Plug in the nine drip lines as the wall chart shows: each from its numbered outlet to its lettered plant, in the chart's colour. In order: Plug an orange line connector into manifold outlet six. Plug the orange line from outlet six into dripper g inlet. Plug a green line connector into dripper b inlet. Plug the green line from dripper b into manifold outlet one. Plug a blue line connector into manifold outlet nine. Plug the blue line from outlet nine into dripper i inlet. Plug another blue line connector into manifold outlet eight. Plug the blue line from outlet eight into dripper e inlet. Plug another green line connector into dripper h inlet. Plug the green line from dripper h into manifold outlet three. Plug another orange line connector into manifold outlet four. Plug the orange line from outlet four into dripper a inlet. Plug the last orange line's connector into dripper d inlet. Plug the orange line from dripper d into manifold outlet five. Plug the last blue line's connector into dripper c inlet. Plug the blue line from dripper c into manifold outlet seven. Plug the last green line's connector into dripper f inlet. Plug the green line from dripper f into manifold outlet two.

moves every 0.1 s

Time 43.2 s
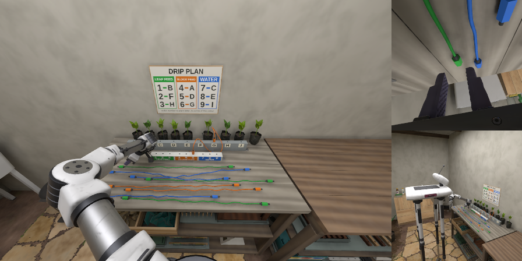C534 R397648375429571502498500400026e428572291 E500534

R491503501500499500500
R482507501500498500500
R477513500500497500500
R476517500500497500500
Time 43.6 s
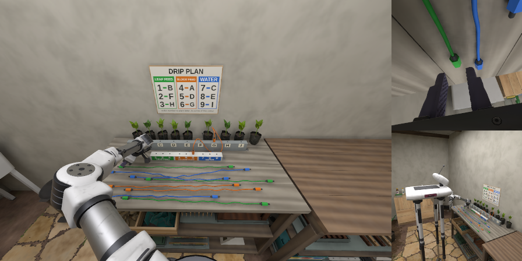C534 R389652375429571499501500400026e427575292 E500534

R481519500
R489520500
R496515500
R499510501
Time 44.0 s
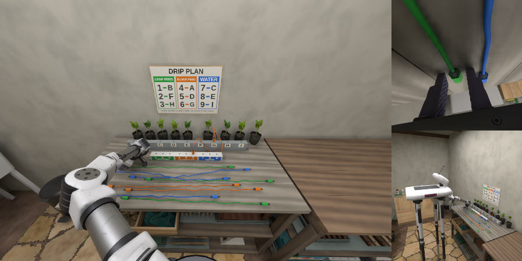C534 R385658375429571498502500400026e428581293 E500534

R500504501
hold
R500504500500500500474
hold
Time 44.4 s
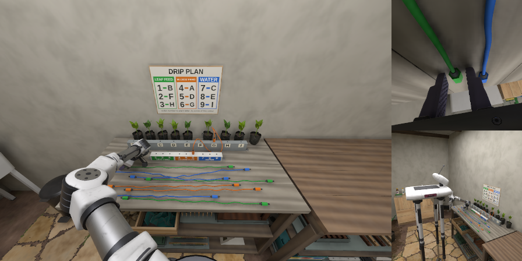C534 R385659375429570499502500400026e428582293 E500534

hold
hold
R500504499499500499500
hold
R500502498
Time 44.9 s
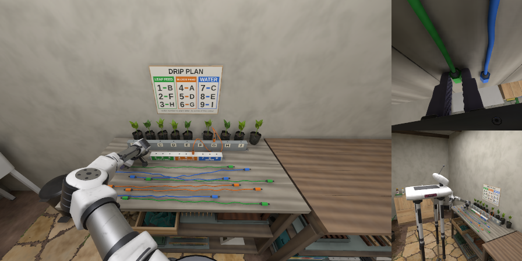C534 R385658375429570499502500400015e428582293 E500534

R501497498
R503491499e500490498
R504483500e500485498
R505482500
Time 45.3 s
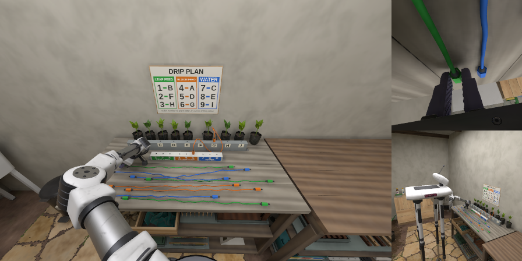C534 R386655375429571499502500400015e428578293 E500534

R504486500
R502490500
hold
R500499500
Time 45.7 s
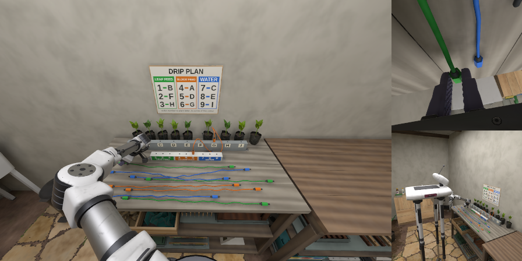C534 R387650375429571498502500400015e427576292 E500534

hold
hold
hold
R500487500
R501473501502499498500
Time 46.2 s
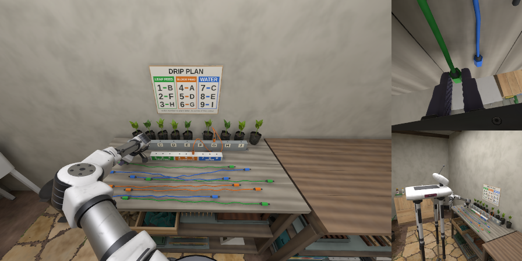C534 R387649375429571498502500400015e427575292 E500534

R505468506508492492500
R510473511514485485500
R514479517517481481500e502498502
R516483521519480480500e503500504
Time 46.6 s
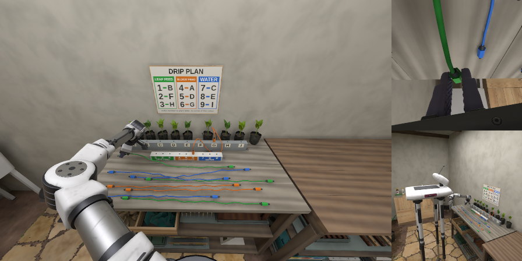C534 R391637379444583501522516404015e427571291 E500534

R517485523519480481500
R517487523519481481500
R517489523519481480500
R516488522519480480500
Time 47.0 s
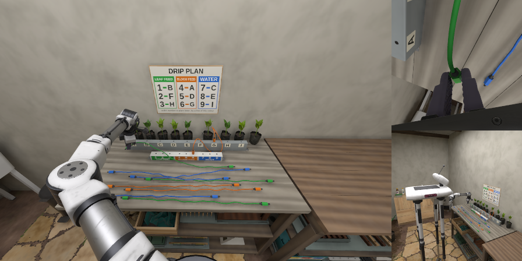C534 R398631389468594514555530422015e428573292 E500534

R516487523519480480500
R516487523520481480500e495505495
R516486523520481481500
R516485524519481481500
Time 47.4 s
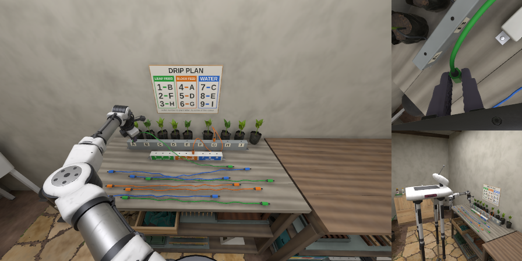C534 R405624399488593535583528452015e426575290 E500534

R516485526519481480500
R516488527520480480500
R516498527520480480500
R514510525519482481500
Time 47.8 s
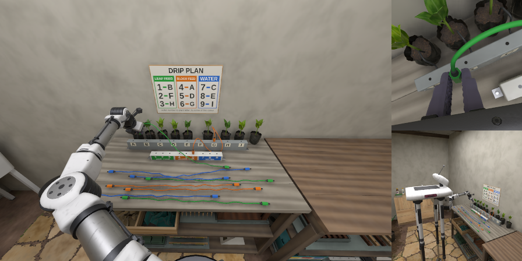C534 R412620411500581559598510486015e424582288 E500534

R508525518514487486500e496526493
R503533511508492492500
R501530505504496497500
R501522502501499499500
